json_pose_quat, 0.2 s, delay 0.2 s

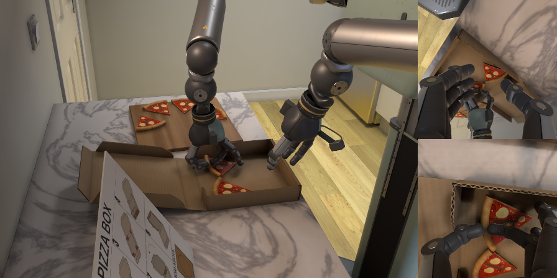R 495 -125 17, -13 -1 -99, -99 -6 13, 3, tips 0 -14 130, 23 77 145, 0 7 129, -23 78 145. L 401 71 144, 20 -30 -93, 86 51 3, 40, tips 0 30 145, 23 -28 147, 0 -28 146, -23 -28 147. Base. Camera 821 768 667, -29 -81 -51, -94 33 1
{"right": {"position": [0.495, -0.125, 0.017], "rotation": [0.048, 0.727, -0.683, -0.041], "gripper": 0.003, "thumb": [0.000, -0.014, 0.130], "index": [0.023, 0.077, 0.145], "middle": [0.000, 0.007, 0.129], "ring": [-0.023, 0.078, 0.145]}, "left": {"position": [0.401, 0.071, 0.144], "rotation": [0.165, 0.490, 0.852, -0.078], "gripper": 0.040, "thumb": [0.000, 0.030, 0.145], "index": [0.023, -0.028, 0.147], "middle": [0.000, -0.028, 0.146], "ring": [-0.023, -0.028, 0.147]}, "base": [0.000, 0.000, 0.000]}

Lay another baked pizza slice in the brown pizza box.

{"right": {"position": [0.495, -0.125, 0.012], "gripper": 0.006, "thumb": [0.000, -0.015, 0.130], "middle": [0.000, 0.008, 0.129]}, "left": {"middle": [0.000, -0.028, 0.147]}}
